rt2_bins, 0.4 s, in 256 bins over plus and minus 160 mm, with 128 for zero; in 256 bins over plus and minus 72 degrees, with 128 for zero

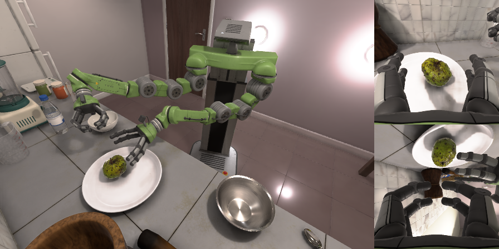R 693 -475 177, 63 60 -49, -65 75 7, 17, tips 18 -17 130, 18 17 130, -18 17 130, -18 -16 130. L 708 -351 117, 81 -54 -23, -56 -83 0, 126, tips 18 74 147, 18 -74 147, -18 -74 147, -18 74 147. Camera 1094 2 612, -76 -19 -62, -26 97 3

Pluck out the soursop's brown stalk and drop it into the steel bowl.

0 128 128 128 128 128 128 220 128 128 128 128 128 128 128 128 128 128 128 128 139 119 97 128 128 128 48 128 117 128 128 141 128 128 141 128 128 115 128
